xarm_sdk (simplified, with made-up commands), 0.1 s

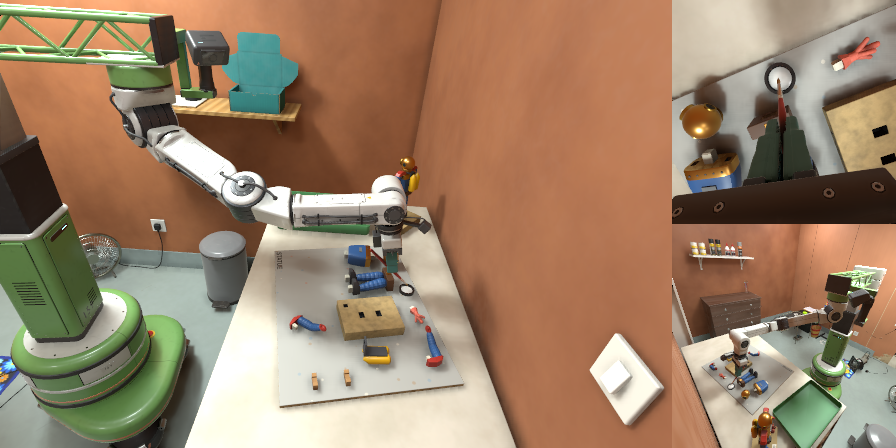R 972 -244 94, 18 -2 -98, -13 -99 0, 8. Base. Camera 703 -982 699, 12 84 -53, 99 -10 6
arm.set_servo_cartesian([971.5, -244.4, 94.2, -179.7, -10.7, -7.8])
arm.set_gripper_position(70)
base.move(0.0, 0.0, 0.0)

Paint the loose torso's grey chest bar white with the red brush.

arm.set_servo_cartesian([971.1, -245.3, 91.7, -179.7, -10.7, -7.8])
arm.set_gripper_position(0)
